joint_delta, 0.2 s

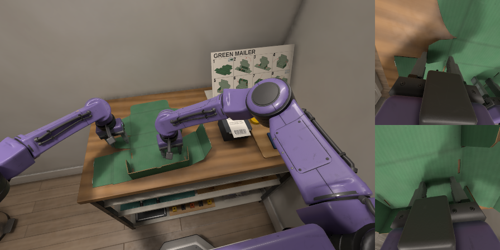R joints 95 7 50 77 -56 -63 77, 510 -27 795, 0 0 -100, 5 -100 0, 60. L joints 79 32 81 69 -67 -84 65, 593 187 824, 1 -6 -100, 5 -100 6, 52. Torso joints 768. Base. Head -12 52. Camera 119 -14 1477, 60 -13 -79, -21 -98 0

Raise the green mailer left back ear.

R482498498485497508487499 L510475513500510482529498 T499 B500500500
